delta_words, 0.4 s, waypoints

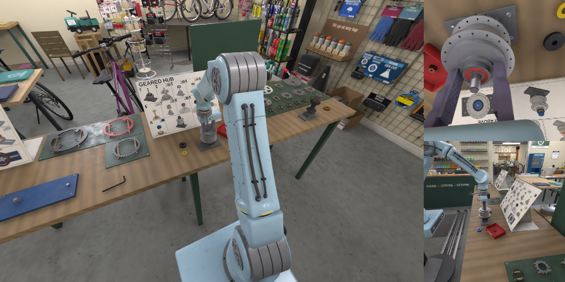R -35 523 605, -1 100 -1, -91 -1 -41, 38. Camera 641, 0 71 71, 100 0 0

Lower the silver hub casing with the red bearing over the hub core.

R left 1 up 1 near 1 open 15
